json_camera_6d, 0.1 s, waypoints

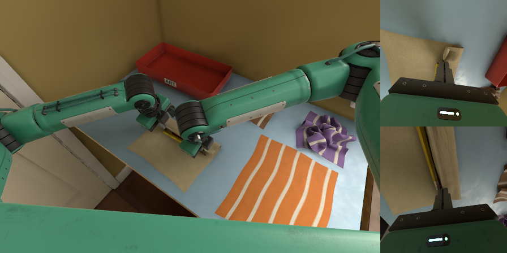R 35 66 614, 15 38 91, 56 -79 24, 2. L -98 -7 664, 15 39 91, 56 -79 25, 2. Base. Head 4 54. Camera 572, 0 -58 -81
{"right": {"position": [0.035, 0.066, 0.614], "rotation": [-0.816, -0.473, 0.332, 0.559, -0.793, 0.243], "gripper": 0.002}, "left": {"position": [-0.098, -0.007, 0.664], "rotation": [-0.815, -0.471, 0.337, 0.560, -0.789, 0.252], "gripper": 0.002}, "base": [0.000, 0.000, 0.000], "head": [0.071, 0.942]}

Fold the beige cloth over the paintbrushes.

{"right": {"position": [0.032, 0.071, 0.612], "rotation": [-0.816, -0.472, 0.334, 0.558, -0.793, 0.244], "gripper": 0.003}, "left": {"position": [-0.101, -0.002, 0.662], "rotation": [-0.816, -0.470, 0.336, 0.562, -0.783, 0.267], "gripper": 0.003}, "base": [0.000, 0.000, -0.001], "head": [0.075, 0.942]}
